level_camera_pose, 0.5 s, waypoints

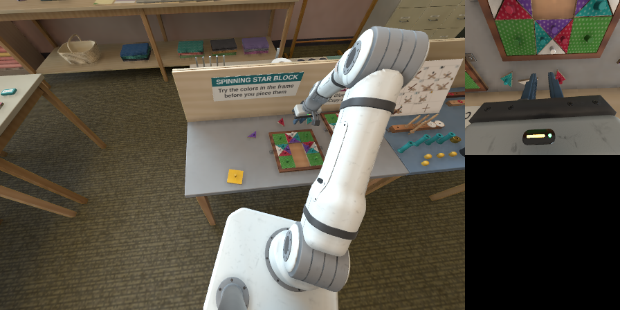R 330 658 618, -4 97 25, -99 0 -17, 22. Base. Camera 736, 0 84 54, 100 0 0
R583664404496597525401500483022 B500500500

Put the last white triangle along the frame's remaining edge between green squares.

R591670424495597526402500481022
